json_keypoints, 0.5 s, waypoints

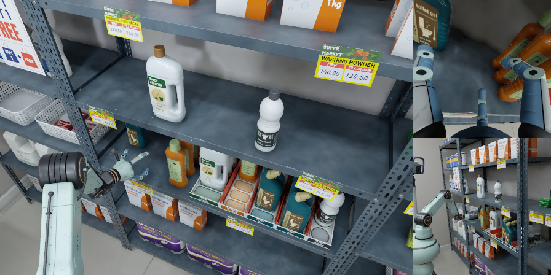R 645 243 103, 95 -19 -26, -19 -98 1, 112, tips 0 -95 140, 41 24 147, -42 25 147. Base. Camera -40 -375 1071, 66 30 -69, 41 -91 0
{"arm": {"points": [531.9, 265.3, 134.1, 658.2, 307.2, 102.1, 632.7, 178.0, 103.2], "thumb": [0.0, -95.5, 140.5], "index": [40.8, 23.7, 146.9], "middle": [-42.1, 24.6, 146.7]}, "base": [0.0, 0.0, 0.000]}

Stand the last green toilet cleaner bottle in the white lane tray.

{"arm": {"points": [579.7, 348.4, 133.9, 705.9, 391.2, 102.1, 681.1, 261.7, 103.0], "thumb": [0.0, -96.2, 139.9], "index": [40.0, 24.3, 146.7], "middle": [-41.5, 25.1, 146.4]}}
